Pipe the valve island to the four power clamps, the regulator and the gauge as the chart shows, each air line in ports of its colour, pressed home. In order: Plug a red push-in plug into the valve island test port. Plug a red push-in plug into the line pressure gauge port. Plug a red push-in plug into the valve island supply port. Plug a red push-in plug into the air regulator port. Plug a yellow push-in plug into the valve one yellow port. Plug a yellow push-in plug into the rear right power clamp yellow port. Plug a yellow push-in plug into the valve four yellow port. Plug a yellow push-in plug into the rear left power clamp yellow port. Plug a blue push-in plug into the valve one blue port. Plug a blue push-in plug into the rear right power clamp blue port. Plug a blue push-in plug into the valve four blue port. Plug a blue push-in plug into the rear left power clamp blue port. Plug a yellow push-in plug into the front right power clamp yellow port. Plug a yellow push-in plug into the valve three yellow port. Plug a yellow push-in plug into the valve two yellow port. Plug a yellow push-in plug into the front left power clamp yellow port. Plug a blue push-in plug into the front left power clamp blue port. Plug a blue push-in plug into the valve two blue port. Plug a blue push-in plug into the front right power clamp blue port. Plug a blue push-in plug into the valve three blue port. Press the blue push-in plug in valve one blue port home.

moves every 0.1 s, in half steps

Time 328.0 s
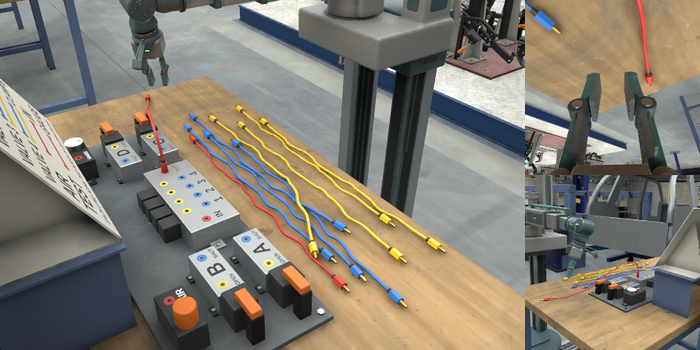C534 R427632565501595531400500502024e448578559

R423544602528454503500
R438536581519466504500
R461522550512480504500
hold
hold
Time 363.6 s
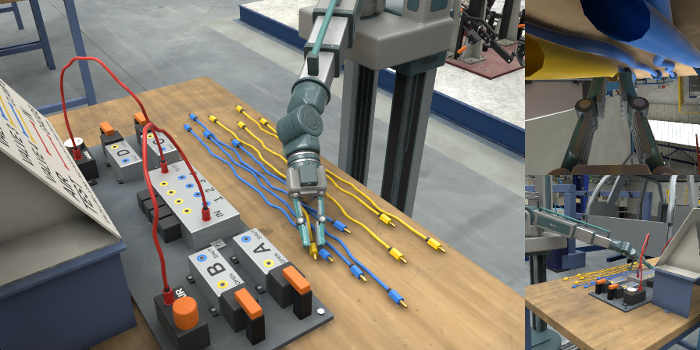C534 R519652425507556417600500508013e523614495

R481448503518498502500
R468414506531494504500
R457396511541488504500
R454406518545476507500
R455428522546464508500
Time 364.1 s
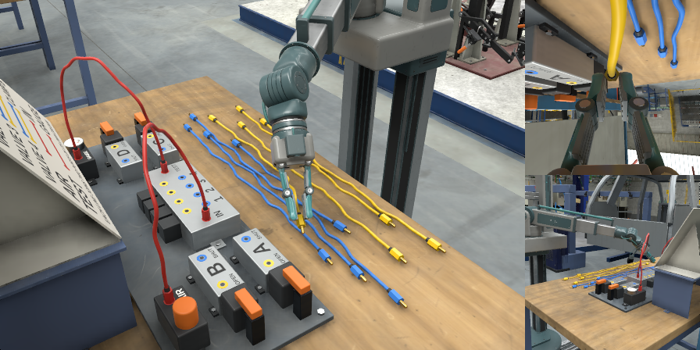C534 R513636427511574433599500517013e516594489

R460450526543454510500
R467466526539448513500
R473476527536444515500
R473480527534442516500
R475482528534442519500
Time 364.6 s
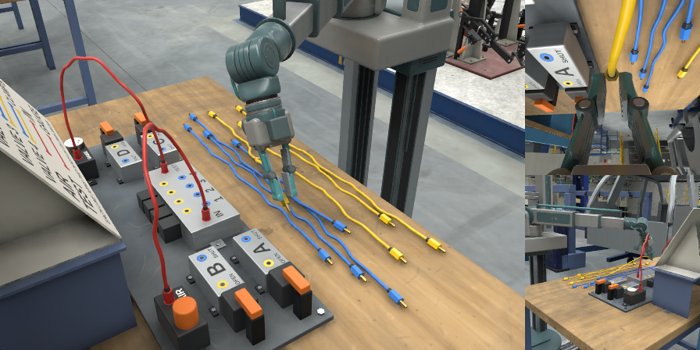C534 R507630432521588458588501547013e504579479

R475484528532442520500
R477484527530444524500
R477484527528444525500
R478482529526444529500
R478482529524442530500
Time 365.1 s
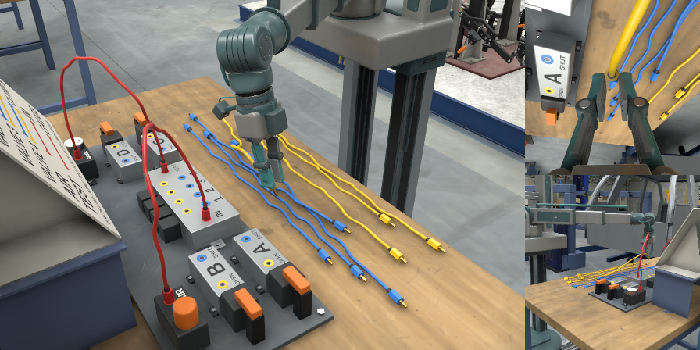C534 R501626438515598488559501581013e501571469

R479484530521442532500
R477486531519444533500
R479486533516444535500
R479484533512444537500
R479484533508444538500
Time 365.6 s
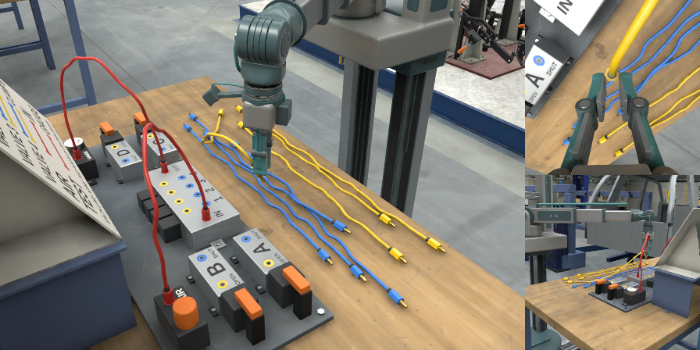C534 R497623445493600501522500597013e508568467

R475486531505444537500
R463492524503444538500
R449502514501444538500
R426516496498444537500
R403528480495448537500
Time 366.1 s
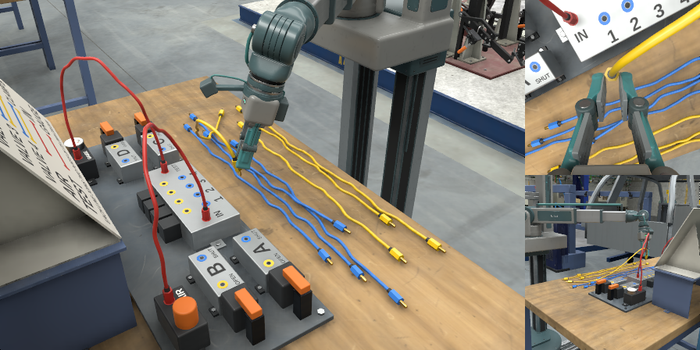C534 R487623448468595494483500599013e513569474

R386536464493452533500
R383544457491458530500
R399548458492468524500
R423548466493478519500
R453536478
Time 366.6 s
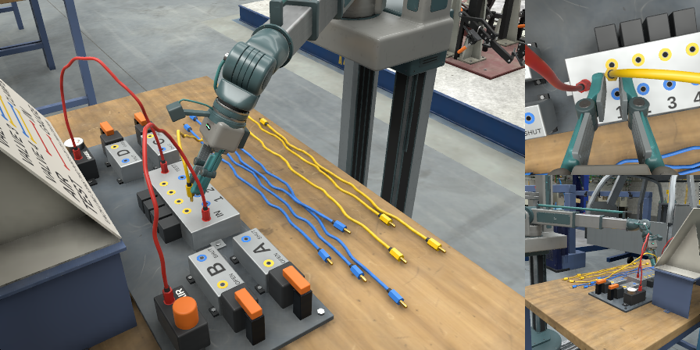C534 R467632440455587480459499591013e502580474

R476520489
R491508497498498501500
hold
hold
hold
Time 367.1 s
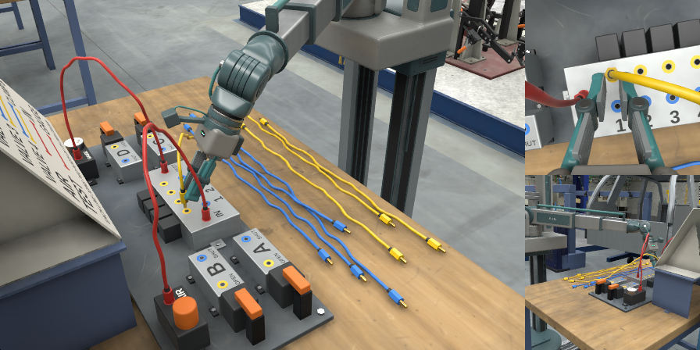C534 R465634439454586479458500591013e500583474

hold
hold
R503506501
R503512501
R503518501
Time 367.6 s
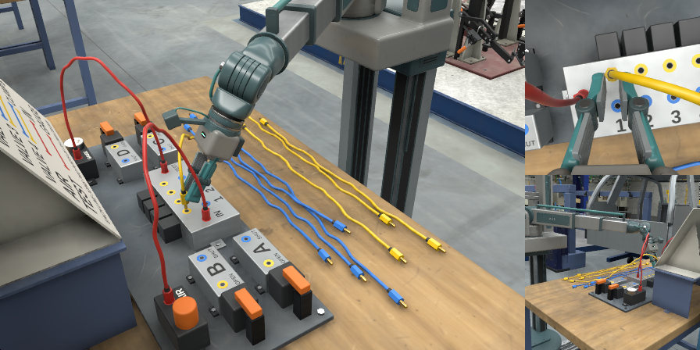C534 R465634439454586479458500591013e501584474

R500520500499500498500
R500522500
R500524500
R500526500
R500530500502500499500
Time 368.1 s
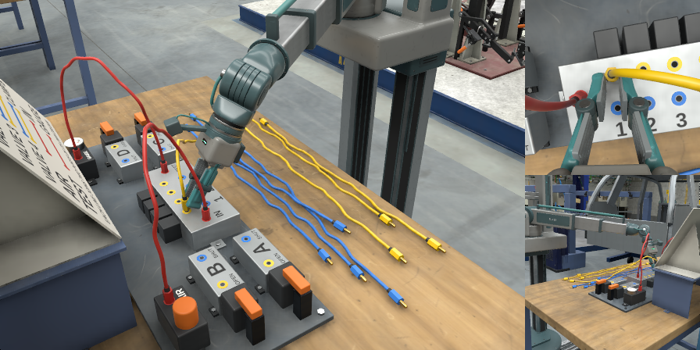C534 R465638439454586478458501591013e501587475

R500524500
hold
R499508498
R499498498
hold
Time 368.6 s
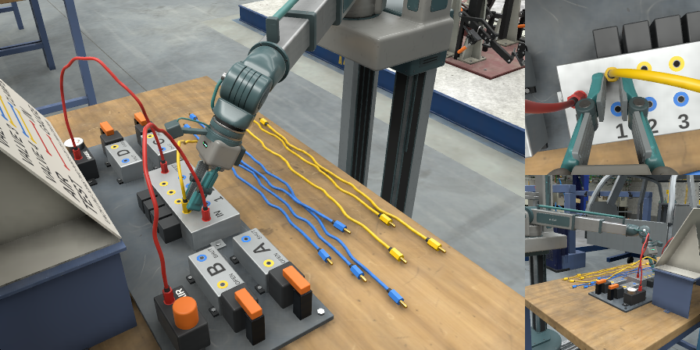C534 R465639439454586479458500591013e501588474

hold
hold
R500498500
R500498500500500500510
R500498500500500500507
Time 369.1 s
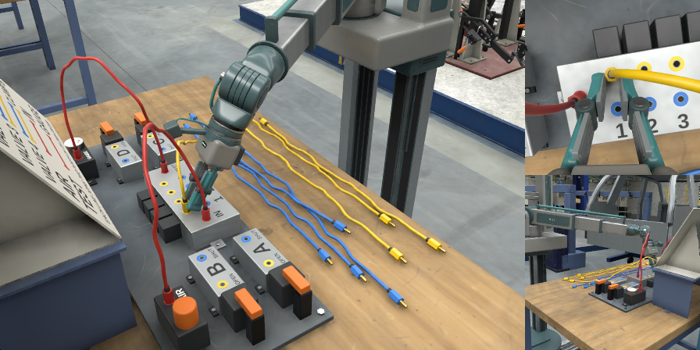C534 R465639439455587479458500591014e500588474

hold
hold
R507486503
R520462509
R541438519501500497500
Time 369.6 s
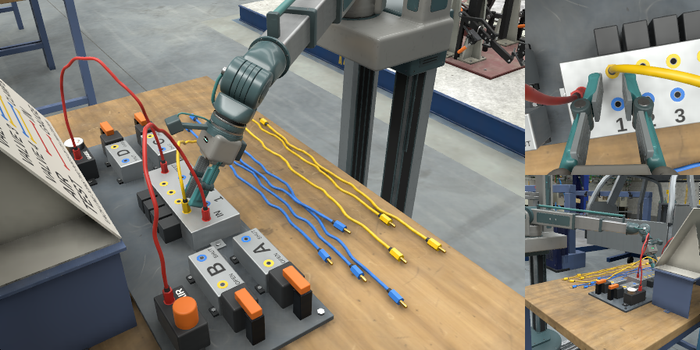C534 R467636440455587479458500591020e501586475

R565422530501500494500
R589422545504500488505
R612430558509498480500
R609446584514492474500
R589464614516482470500
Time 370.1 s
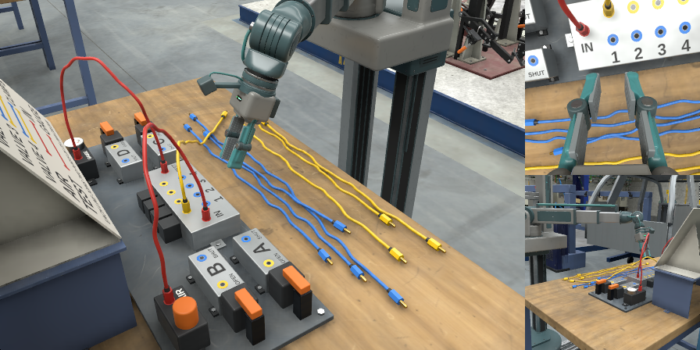C534 R485621451465592483456500590025e513571483

R551480641518472469500
R513494659518466472500
R487504664519460474500
R469512666518458476500
R462514665519456478500
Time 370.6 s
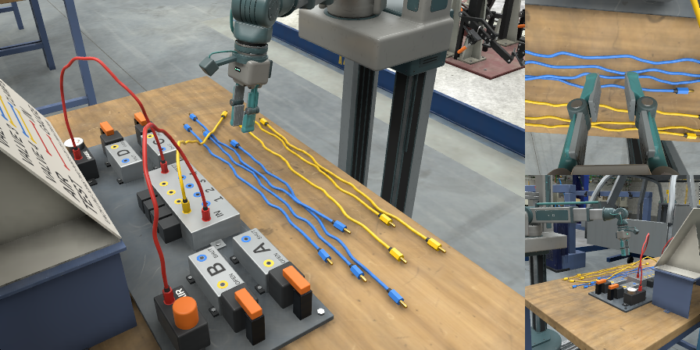C534 R486621483487598489435500576025e507566509

R459516665520456480500
R461520664521456481500
R461526664524456482500
R461532664525456484500
R460540662526456485500
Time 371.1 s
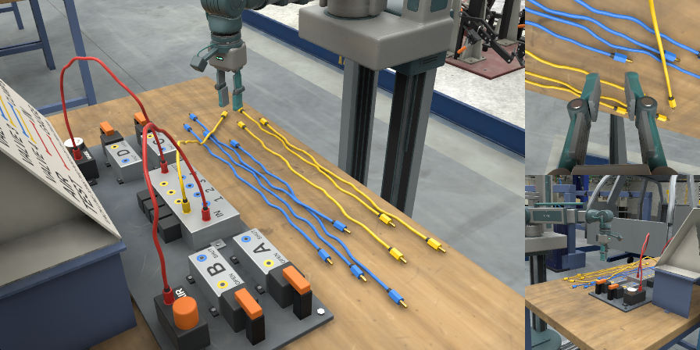C534 R479625513500600500416500555025e494569533

R461546659527456487500
R462554658528456489500
R464556650527458490500
R467556641523464492500
R474544610518474495500
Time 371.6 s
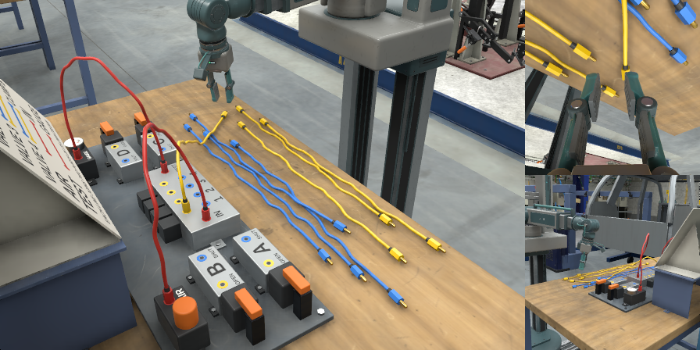C534 R472635544506598518404501528025e486579551

R483528569
hold
hold
hold
hold
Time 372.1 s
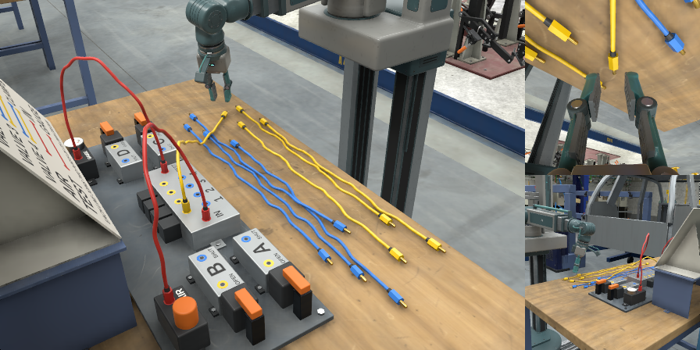C534 R469639553506597523402500522025e485582556

R499510503513498498496
R501520504526498495500
R500532507538498492500
R501536509547498491500
R500542512553498489500
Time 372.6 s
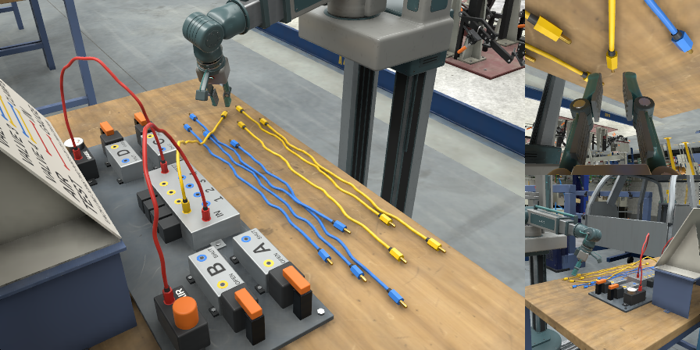C534 R470644554509590543402500520021e483588548

R502544511556498490500
R500546507547498491500
R501544504533500493500
R499532503518500495500
R501520502509500499479
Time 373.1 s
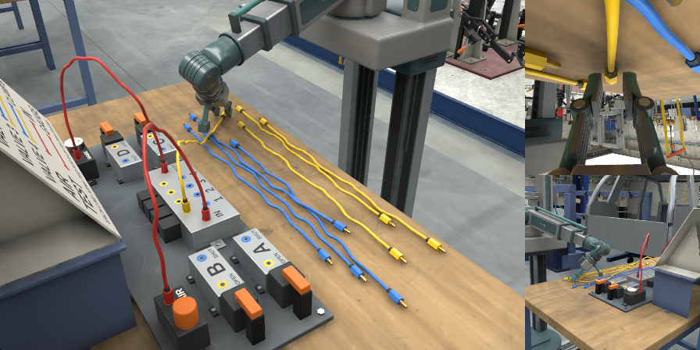C534 R470652556513575565402500519021e479603536

R500510500
hold
hold
hold
hold
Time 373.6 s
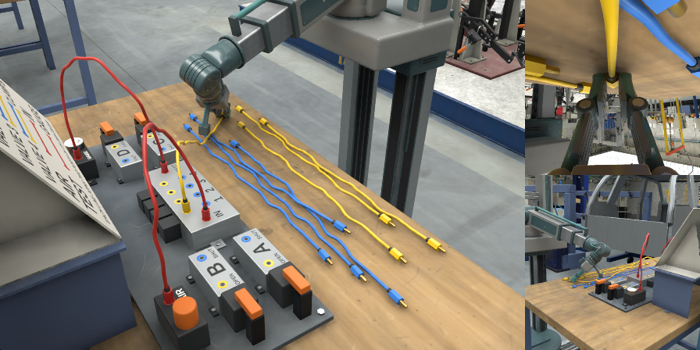C534 R470653555512574566402499519012e479605535

hold
hold
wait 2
R493472493493500500500
R485444484485500503500
R472412468473504506500
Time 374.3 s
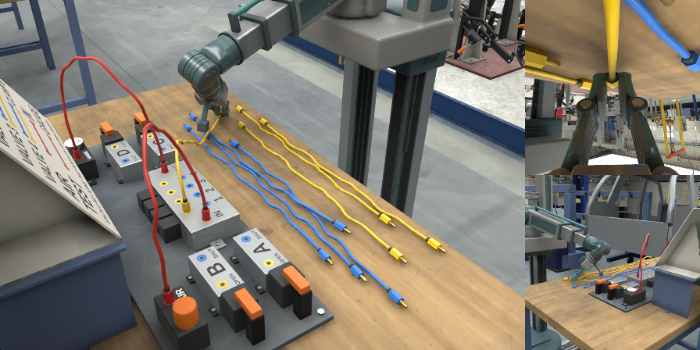C534 R469649554512576563402500519012e479601536

R462398453463512510500
R459406436459524510500
R460422424458538513500
R467444416461548513500
R473460415465554516500
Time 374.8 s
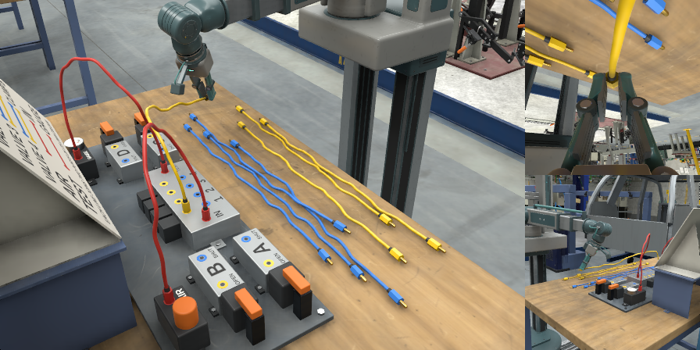C534 R461632542514591539407499537012e471579537

R478470414468558516500
R479472413472558519500
R479474413473558520500
R481474412474558522500
R482474414476558525500
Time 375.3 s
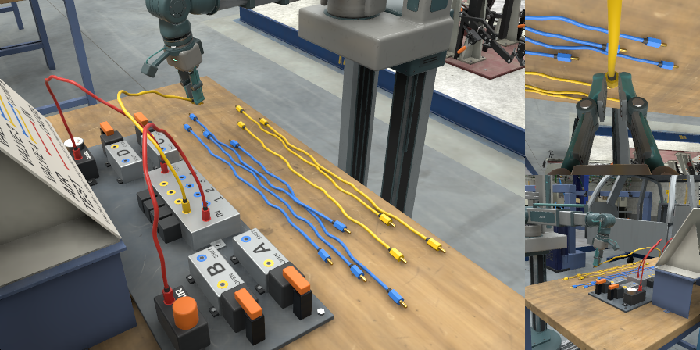C534 R457627526513598516426499568012e468571534

R482476414477558527500
R479476413479558530500
R476480415480556535500
R463486424480552539500
R449496436482546545500
